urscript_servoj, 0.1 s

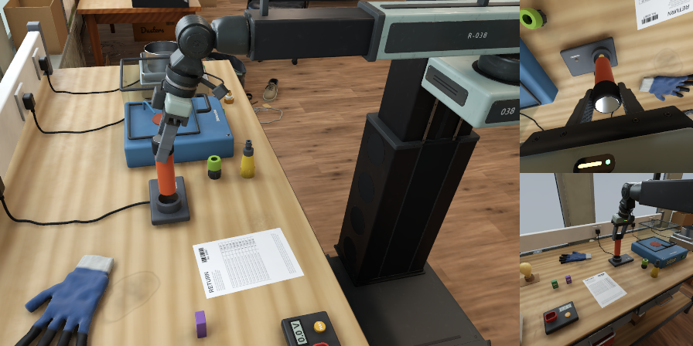R joints 91 220 0 -71 0, 37 -823 188, -1 -32 -95, 100 -2 0, 45. Torso joints 810. Camera 810 -823 698, -77 22 -60, 25 97 5
servoj([1.5864, 0.220, -0.0012, -1.2398, 0.0012])
rq_move(150)
set_torso([0.810])

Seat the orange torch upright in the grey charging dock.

servoj([1.5865, 0.220, -0.0012, -1.2390, 0.0010])
rq_move(173)
set_torso([0.806])
